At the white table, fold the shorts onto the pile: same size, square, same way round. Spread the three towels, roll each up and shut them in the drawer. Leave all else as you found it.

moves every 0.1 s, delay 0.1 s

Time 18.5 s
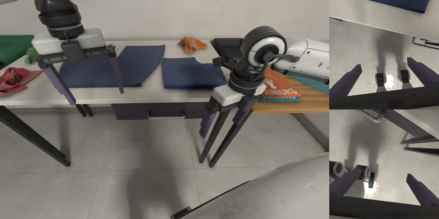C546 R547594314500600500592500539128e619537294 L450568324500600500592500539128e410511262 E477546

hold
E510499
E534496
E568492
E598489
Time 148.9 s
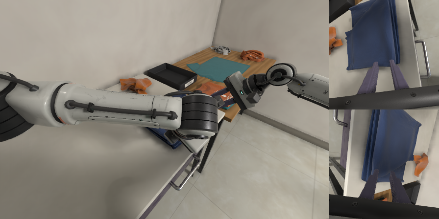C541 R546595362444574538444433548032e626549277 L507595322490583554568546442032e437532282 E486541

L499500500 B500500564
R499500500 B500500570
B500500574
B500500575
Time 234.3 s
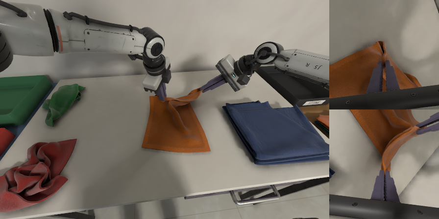C547 R544600371450579536435438545003e617540283 L499601358512595527537470588009e437515290 E494547

R499506504500504500500 L500506506501501500500
R500502501
L500500500501500500500
hold
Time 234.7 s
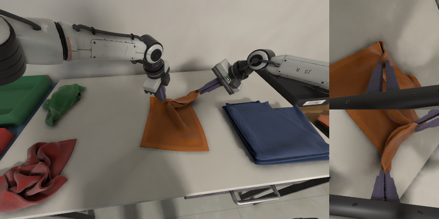C547 R543603373452579539438438549003e616539284 L498605361513595528538469587009e438519291 E494547

hold
R500500500500500500537 L500500500500500500531
hold
L500500500
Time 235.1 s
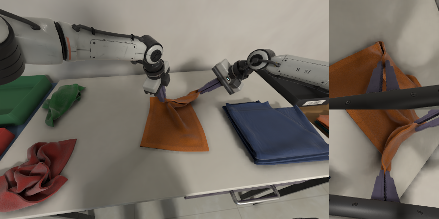C547 R544603373452579539438438549004e616539284 L498605361513595528538469587009e438518291 E494547

hold
hold
hold
hold
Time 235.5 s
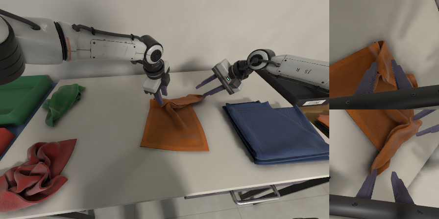C547 R544603373452579539438438549040e616539284 L498605361513595528538469587040e438518291 E494547

hold
hold
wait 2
R502494500499501500500 L499494499500504502500
R504487499498501500500 L499488499500509503500
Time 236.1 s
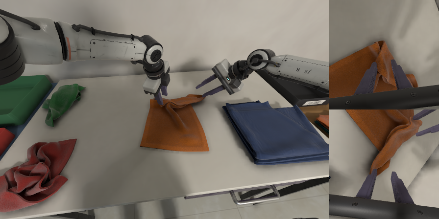C547 R544603373452579539438438549040e616539284 L498605360513595528538469587040e438518291 E494547

R506481498497501499500 L499482498500514504500e499491497
R507479497497502498500 L498480496500517506500
R506480496497502498500 L498481495500518506500
R505484495497502499500 L497486494500518506500
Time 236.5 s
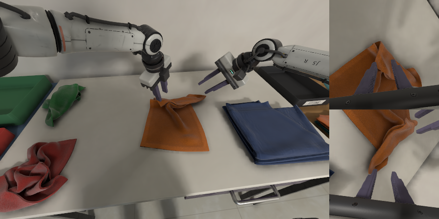C547 R546596372454581537439441553040e616536284 L498598359512596526556472578040e438515290 E494547

R503490494497502499500 L496491494500518506500
R501496492497504498500 L496496493500518506500
R500499490496505498500 L496498492500518505500
R499500489496506498500 L495500490500518505500
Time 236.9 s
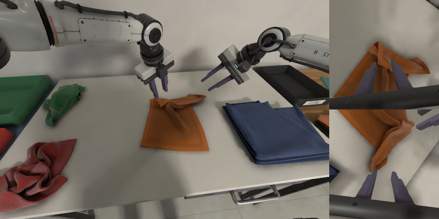C547 R547591369457583535440445558040e617533283 L496593357510597523577478560040e436514290 E494547

R498500487496506498500 L494500489500518505500e492495497
R497500484496506498500 L494500488500518504500e491494497
R496500482496506498500 L493500486500518504500
R496500481497505498500 L493500485500518505500
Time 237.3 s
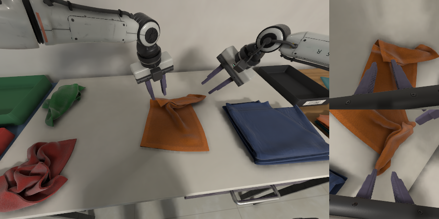C547 R547591364463587534444450566040e618531282 L494593352509597521592483536040e432512289 E494547

R496501480496505497500 L492500484501518505500
R496501480496506497500 L493500483500518505500
R494500479496506498500 L493500484500518505500
R495501478496506498500 L493500484500518505500
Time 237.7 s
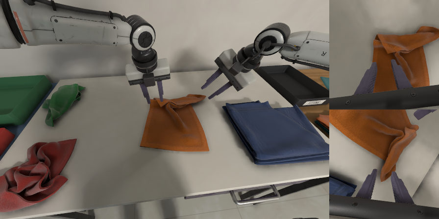C547 R544591354470590532449457574040e619529280 L490593344508598519599491506040e426510287 E494547

R495501479496506498500e500493499 L493500483500518505500e492494496
R495501479496506498500 L493500484500518505500e493494496
R495501479496506498500 L495500485500518505500e494497497
R495501480496506498500 L496501485500518505500e494498497
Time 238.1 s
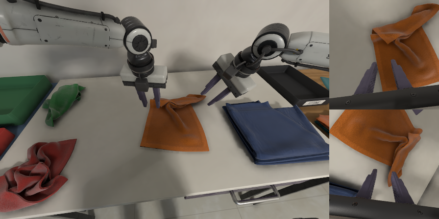C547 R543592346475592530454462580040e619527280 L488593338506598518598498482040e423509286 E494547

R496501482496506498500 L496501486500518504500e494497497
R497501483497506498500 L496500487500518504500
R497502482497506498500 L497501487500518504500
R497504482497506498500 L498503487500518503500
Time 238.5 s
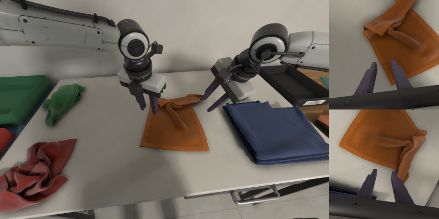C547 R541592338480594527461467586040e618525280 L486593332504598517589504456040e420507285 E494547

R497505483497506498500 L498504488499518503500
R497506484497506499500 L498505488499518503500
R497506483497505499500 L498506488500519504500
R497507483497506498500 L498507488500519504500
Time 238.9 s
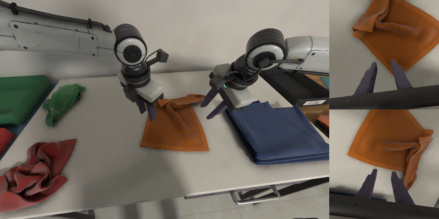C547 R539594329485596525470472591040e617525281 L485595326504599516571508430040e417509284 E494547

R497509483497506498500 L498508488500518503500e497501499
R497510484497506498500 L498509489500518503500e496500499
R497510484497506499500 L498509489500518503500e497502500
R497511483497506499500 L498511488500518503500
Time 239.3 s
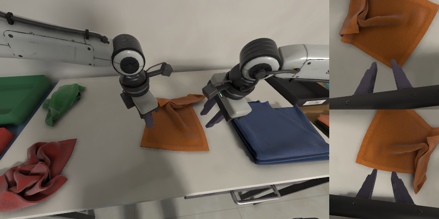C547 R538598323490597522476476594040e616525283 L484598321503599515551511415040e416509284 E494547

R498512483497506498500 L499512489500519503500
R498512484497506498500e493498506 L499511490500519503500
R497512484497506498500 L500512489500518503500
R497512485497506499500 L500512489500517503500
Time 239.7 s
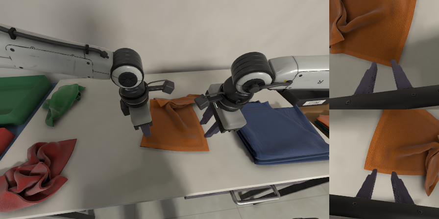C547 R537603316494598519485481597040e613525285 L484603317503599514525513404040e414511284 E494547

R498511487497505499500 L500510491500515503500
R498508489498503499500e495508505 L500508494500512502500
R496507491498502499500e500530505 L500507494500510502500
R497507492499502499500e502556502 L500507495500509502500e501501501
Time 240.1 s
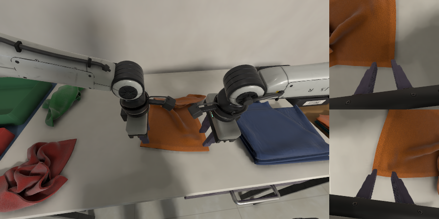C547 R536607310497599515491484598040e611527287 L484607313502599514502514401040e414514285 E494547

R499508493499503499500e499568499 L500507495500509501500e503501501
R501507494499504499500e496562495 L501506495500508501500
R502504496e497537495 L500503497
hold
